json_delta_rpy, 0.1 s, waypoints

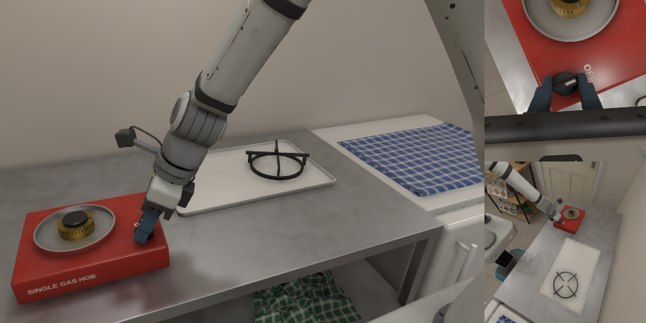R 461 363 75, 16 42 -89, 93 -36 0, 33. Camera -44 416 464, 80 -38 -47, -41 -91 3

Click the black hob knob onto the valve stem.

{"arm": {"position": {"x": 0.1, "y": 0.0, "z": 0.8}, "rotation": {"roll": 0.2, "pitch": -0.1, "yaw": 0.0}, "grip": 0.46}}
